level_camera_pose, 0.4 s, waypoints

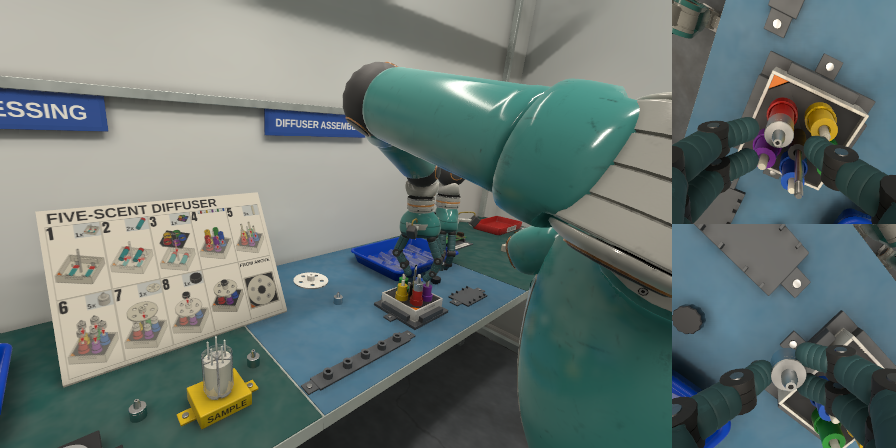R 290 331 808, 0 100 -6, -7 -6 -100, 13, tips 0 -15 145, 12 15 146, -12 16 146. L 206 317 712, 7 100 -1, -87 7 49, 29, tips 0 22 146, 12 -24 147, -12 -24 147. Base. Camera 436, 1 28 96, 100 -5 0
R573583452500600494493494400013t500500500i500500500m500500500 L551579428507600499413507549029t500500500i500500500m500500500 B500500500

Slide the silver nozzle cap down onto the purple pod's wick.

R561581435502600494518494402000t500510495i500492497m500491497 L535576419506600497416507554029t500502500i500502500m500502500
